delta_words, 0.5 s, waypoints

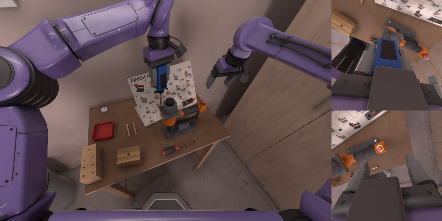R 229 311 426, -5 97 25, 98 0 19, 78. L -23 266 393, 0 100 -1, 81 1 59, 46. Base. Head 0 49. Camera 622, 0 76 66, 100 0 0

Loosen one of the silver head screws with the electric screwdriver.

R near 1 L right 47 up 8 away 25 tipaway 0 close 10 B500500500
